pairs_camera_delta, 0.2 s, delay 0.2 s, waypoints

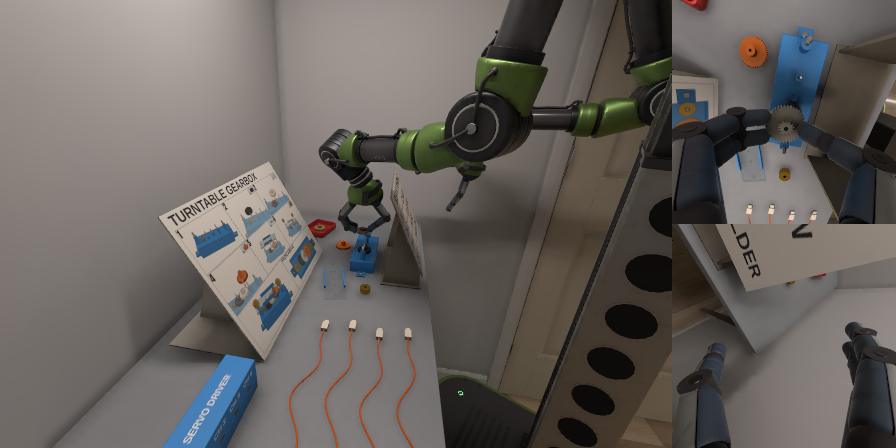R 308 -110 955, -64 52 56, -63 -78 1, 126, tips 0 -75 146, 12 74 147, -12 74 147. L 72 19 846, -2 85 52, 99 8 -8, 26, tips 0 22 129, 12 -21 131, -12 -21 131. Base. Camera 443, 1 -92 -39

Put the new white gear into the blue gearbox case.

R: position x=+0 y=+0 z=+0 rotation rx=+0.0 ry=+0.4 rz=+0.3 thumb thumb_x=+0 thumb_y=+0 thumb_z=+0 | L: position x=+14 y=+13 z=+28 rotation rx=-2.5 ry=+5.4 rz=+1.2 grip=-15 thumb thumb_x=+0 thumb_y=-9 thumb_z=-4 index index_x=+0 index_y=+7 index_z=-3 middle middle_x=+0 middle_y=+8 middle_z=-4 | base forward=+0 left=+0 turn_left=+0.0
